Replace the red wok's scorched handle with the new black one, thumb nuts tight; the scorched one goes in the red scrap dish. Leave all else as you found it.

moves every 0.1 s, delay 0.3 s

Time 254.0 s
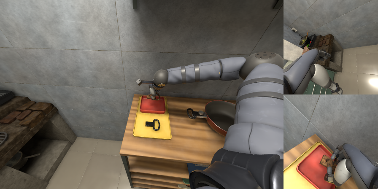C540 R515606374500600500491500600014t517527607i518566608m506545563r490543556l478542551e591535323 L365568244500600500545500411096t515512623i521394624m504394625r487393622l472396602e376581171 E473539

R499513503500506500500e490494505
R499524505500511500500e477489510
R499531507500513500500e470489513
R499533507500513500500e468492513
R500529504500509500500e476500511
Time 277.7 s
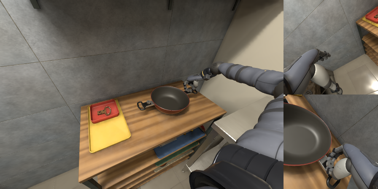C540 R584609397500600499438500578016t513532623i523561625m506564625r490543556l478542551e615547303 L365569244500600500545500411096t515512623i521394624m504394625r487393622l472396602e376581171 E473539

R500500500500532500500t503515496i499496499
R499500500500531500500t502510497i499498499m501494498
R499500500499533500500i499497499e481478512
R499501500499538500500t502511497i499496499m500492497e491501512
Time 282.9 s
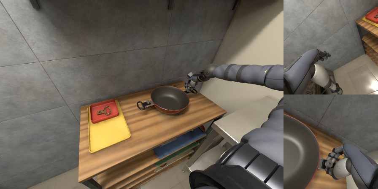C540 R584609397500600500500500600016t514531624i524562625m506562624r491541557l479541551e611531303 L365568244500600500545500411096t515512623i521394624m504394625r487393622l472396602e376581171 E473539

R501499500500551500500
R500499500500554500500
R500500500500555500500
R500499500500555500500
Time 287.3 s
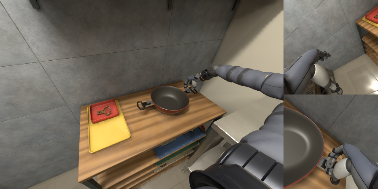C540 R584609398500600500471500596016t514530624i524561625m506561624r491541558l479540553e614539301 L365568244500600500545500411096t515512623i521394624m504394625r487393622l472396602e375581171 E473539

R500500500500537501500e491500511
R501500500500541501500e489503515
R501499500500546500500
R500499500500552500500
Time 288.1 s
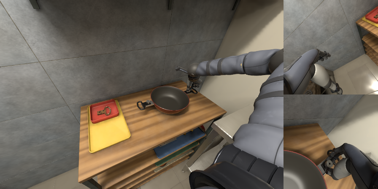C540 R584609397500600500574500568016t515530624i524561625m506561624r490542556l478542551e597525314 L365568244500600500545500411096t515512623i521394624m504394625r487393622l472396602e376581171 E473539

R498500499500540501500t501506499i500496499m500498499
R499499499499518501500t500499500i500500501m500501500
R500499499499489501500t500497500i499501500m500501500
R501499500500462500500t500496500i499502500m500503500
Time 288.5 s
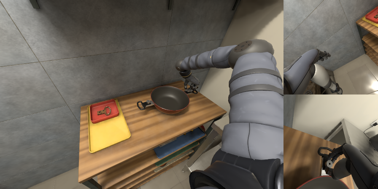C540 R584610397501600500599499483016t515531624i524562625m506562624r490543556l478542551e576530330 L365569244500600500545500411096t515512623i521394624m504394625r487393622l472396602e376581171 E473539

R501499500501448500500t500496500i500503499m500504500e537480473
R500500499500445501500t500495500i500505500m500506500r500499502l500499501
R499501499500445501500t500497500i500505500r500498506l501498505
R499501500500446500500r500499505l500499504
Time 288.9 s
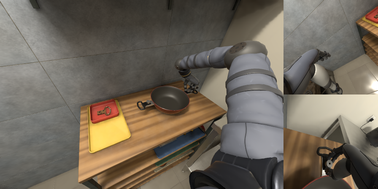C540 R584609397500600500600500502021t515528624i523564625m506564625r490543556l478542551e580527326 L365569244500600500545500411096t515512623i521394624m504394625r487393622l472396602e376581171 E473539

R500500500500450500500r500499503l500499503e541516469
R500500500500455500500m500501501r500500502l500500502e531514474
R500500500501458500500r500500502e524515479
R500500501501463500500r500500502
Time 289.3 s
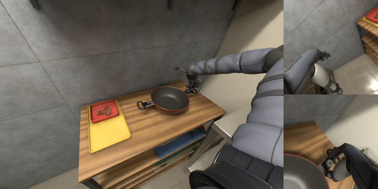C540 R584609397500600499558501582031t515524624i524569625m506569625r490541561l478540555e604528309 L365568244500600500545500411096t515512623i521394624m504394625r487393622l472396602e375581171 E473539

R501500501500467500500r500500502l500500502
R501500500500467500500r500500502
R501501500500467500500r500500502e511534496
R500500500500467500500l501500501
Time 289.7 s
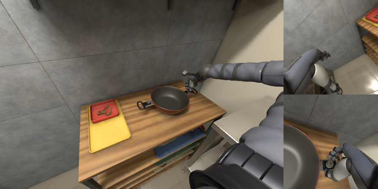C540 R584609397500600500501500600031t515524624i524570625m506570626r490541563l478540557e613536302 L365568244500600500545500411096t515512623i521394624m504394625r487393622l472396602e376581171 E473539

R501500500500467499500r500499501l501500501
R502501500500466499500r500499501
R501500500500464500500
R499499500500462500500
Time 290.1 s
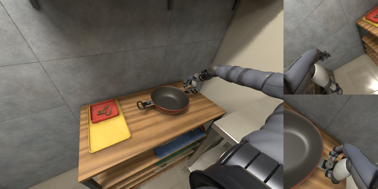C540 R584609397499600500459500591031t515524624i524570625m506570626r490541565l478540558e616547301 L365568244500600500545500411096t515512623i521394624m504394625r487393622l472396602e375581171 E473539

R498499501501469500500t500504501i500495500m500494500
R498500501501483501500
R499500500500494501500t500504500i500495500m500494500
R500500499t500506500i500495500m500495500
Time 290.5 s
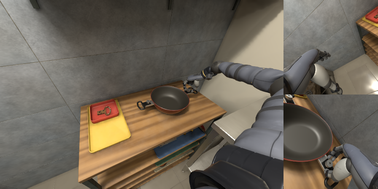C540 R584609397501600500415501552031t515524624i524570625m506570626r490540566l479540559e607544312 L365568244500600500545500411096t515512623i521394624m504394625r487393622l472396602e375581171 E473539

Rt500503499i500499500m500499499
R500501500500500499500t501508498i500498499m500497498r500500499l500500499
Rt501514496i499496498m500495497r500500497l500500497
Rt501517495i499494498m500494498
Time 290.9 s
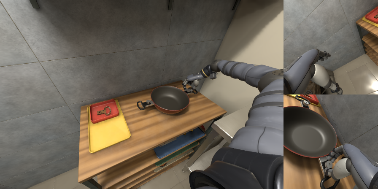C540 R584609397499600500410499544022t515527625i524564625m506563626r490540566l479540559e606544314 L365568244500600500545500411096t515512623i521394624m504394625r487393622l472396602e375581171 E473539

R500499500500509500500m500494498r500500497
R500499499500525500500t501516495i499493498m500493498r500500497l501501498
R500500499500535500500l501501498
R500500499500537500500m500492497r500500497l501501498
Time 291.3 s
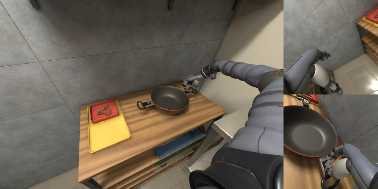C540 R584609397500600500411500545016t515531624i523562625m506562624r490540563l478540556e607544312 L365568244500600500545500411096t515512623i521394624m504394625r487393622l472396602e375581171 E473539

R499500500500537500500t503515496r500501497l500500498e513503482
R498499501501536500500e504484490
R499499501501534500500r500501497l500500498
R500499500500532500500e481450507
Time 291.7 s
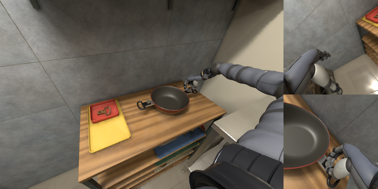C540 R584609397500600499439501579016t514531624i523562625m506563625r490540560l479541554e614546304 L365568244500600500545500411096t515512623i521394624m504394625r487393622l472396602e375581171 E473539

R500499500499531500500
R500500500499532500500t504515495r500501499l500501499e474465514
R499500500500535500500e485488511
R500500500500538501500e491502512
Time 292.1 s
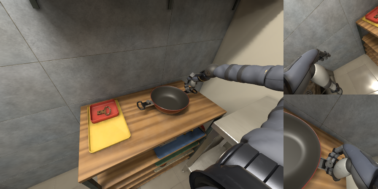C540 R584609397500600500491500600016t514531624i523562625m506562625r490541557l479541552e608528304 L365568244500600500545500411096t515512623i521394624m504394625r487393622l472396602e375581171 E473539

R500499500500541501500r499502499
R500499500500548500500
R500499500500553499500
R499499500500555499500
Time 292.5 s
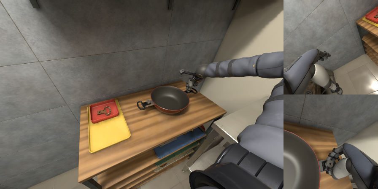C540 R584609397500600500536500593016t515531624i523562625m506562625r490542556l478542551e604525308 L365568244500600500545500411096t515512623i521394624m504394625r487393622l472396602e375581171 E473539

R500499500500555500500
R500499500500555500500
R499499500500549500500t501510497i499495499m499495498
R498499500500529500500t500503500i500499500m500499500
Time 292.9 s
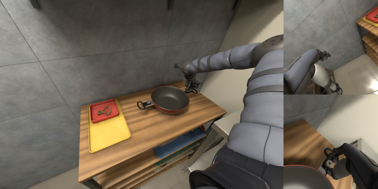C540 R584609397500600500591500541016t516531624i523562625m506562625r490543556l478542551e588522320 L365568244500600500545500411096t515512623i521394624m504394625r487393622l472396602e376581171 E473539

R499499499500503501500t500499500i500501500m500501500
R501499499500475501500t500497500i500502500m501502500
R501499499500454500500t500496500i500503500m500503500e531478477
R500499499500446500500t500495500i500505500m500506500r500499501l500500501
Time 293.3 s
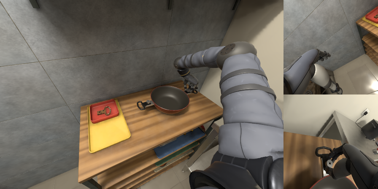C540 R584609397501600500597499476017t516531624i524564625m506563625r490543556l478542551e574529330 L365568244500600500545500411096t515512623i521394624m504394625r487393622l472396602e376581171 E473539

R500500499500445501500t499496500i500504500r500498504l501498503
R500501500500445501500r500499503l501497504e548503467
R500501500500447500500r500498506l501498505
R500501500501453500500r500500504l500499504e537514472
